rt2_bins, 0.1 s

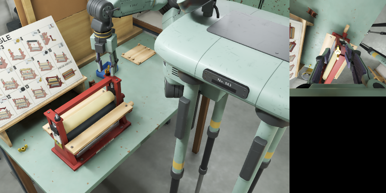R 485 129 275, 0 0 -100, -92 -40 0, 44. Base. Camera -205 701 928, 48 -56 -67, -76 -65 0

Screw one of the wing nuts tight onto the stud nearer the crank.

0 128 128 128 128 128 171 161 128 128 128
